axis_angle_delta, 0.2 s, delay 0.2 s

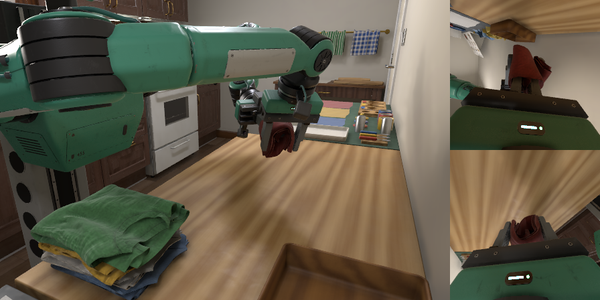R 601 55 150, -26 27 -93, -83 -55 7, 59. L 586 71 174, 66 -70 -27, 72 69 -1, 13. Base. Camera 773 -576 352, -41 85 -32, 90 43 -1

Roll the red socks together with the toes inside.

right position: -0.1 -0.1 0.0; rotation: 0.33 -0.94 0.05 0.4; gripper: 4.8
left position: 0.0 0.0 0.0
base: 0.0 0.0 0.0
